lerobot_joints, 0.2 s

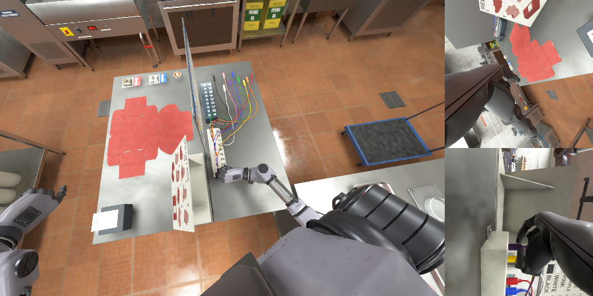R joints -25 8 106 96 -48 -153, 366 -115 58, 87 25 -42, -11 93 34, 2, tips 11 35 106, 22 59 109, 5 45 63, -12 43 56, -28 40 51. L joints 3 55 123 49 -59 -72, 546 431 353, 77 41 -49, -28 90 33, 71, tips 15 12 123, 26 -104 124, 5 -44 74, -11 -40 66, -27 -37 59. Torso joints 559. Base. Head -34 69. Camera 206 -31 843, 30 -20 -93, -57 -82 0
{"right_j1.pos": -24.9, "right_j2.pos": 8.2, "right_j3.pos": 106.2, "right_j4.pos": 95.6, "right_j5.pos": -47.6, "right_j6.pos": -153.4, "right_grip.pos": 2, "right_thumb_x.pos": 10.7, "right_thumb_y.pos": 34.9, "right_thumb_z.pos": 106.5, "right_index_x.pos": 21.9, "right_index_y.pos": 58.5, "right_index_z.pos": 109.2, "right_middle_x.pos": 5.0, "right_middle_y.pos": 45.5, "right_middle_z.pos": 62.7, "right_ring_x.pos": -11.8, "right_ring_y.pos": 42.9, "right_ring_z.pos": 55.6, "right_little_x.pos": -27.8, "right_little_y.pos": 40.4, "right_little_z.pos": 50.8, "left_j1.pos": 3.4, "left_j2.pos": 55.3, "left_j3.pos": 123.4, "left_j4.pos": 48.7, "left_j5.pos": -58.8, "left_j6.pos": -72.4, "left_grip.pos": 74, "left_thumb_x.pos": 15.0, "left_thumb_y.pos": 12.3, "left_thumb_z.pos": 123.0, "left_index_x.pos": 25.8, "left_index_y.pos": -104.4, "left_index_z.pos": 124.5, "left_middle_x.pos": 5.0, "left_middle_y.pos": -43.6, "left_middle_z.pos": 74.2, "left_ring_x.pos": -11.3, "left_ring_y.pos": -40.1, "left_ring_z.pos": 66.2, "left_little_x.pos": -27.0, "left_little_y.pos": -37.3, "left_little_z.pos": 59.4, "t1.pos": 558.6, "forward.pos": 0.0, "left.pos": 0.0, "turn_left.pos": 0.0, "pan.pos": -34.4, "tilt.pos": 68.8}

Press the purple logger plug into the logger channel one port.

{"right_j1.pos": -29.4, "right_j2.pos": 12.1, "right_j3.pos": 111.6, "right_j4.pos": 97.6, "right_j5.pos": -45.5, "right_j6.pos": -151.8, "right_grip.pos": 7, "right_thumb_x.pos": 10.7, "right_thumb_y.pos": 31.9, "right_thumb_z.pos": 106.7, "right_index_x.pos": 21.9, "right_index_y.pos": 62.5, "right_index_z.pos": 108.2, "right_middle_x.pos": 5.0, "right_middle_y.pos": 45.5, "right_middle_z.pos": 63.7, "right_ring_x.pos": -11.8, "right_ring_y.pos": 42.9, "right_ring_z.pos": 56.6, "right_little_x.pos": -27.8, "right_little_y.pos": 40.4, "right_little_z.pos": 51.8, "left_j1.pos": 3.4, "left_j2.pos": 55.1, "left_j3.pos": 123.3, "left_j4.pos": 48.7, "left_j5.pos": -58.9, "left_j6.pos": -72.5, "left_grip.pos": 75, "left_thumb_x.pos": 15.0, "left_thumb_y.pos": 12.0, "left_thumb_z.pos": 123.1, "left_index_x.pos": 25.9, "left_index_y.pos": -104.4, "left_index_z.pos": 124.4, "left_middle_x.pos": 5.0, "left_middle_y.pos": -44.0, "left_middle_z.pos": 74.1, "left_ring_x.pos": -11.1, "left_ring_y.pos": -39.4, "left_ring_z.pos": 66.4, "left_little_x.pos": -26.9, "left_little_y.pos": -37.4, "left_little_z.pos": 59.3, "t1.pos": 558.7, "forward.pos": 0.1, "left.pos": -0.1, "turn_left.pos": 0.0, "pan.pos": -34.4, "tilt.pos": 68.8}
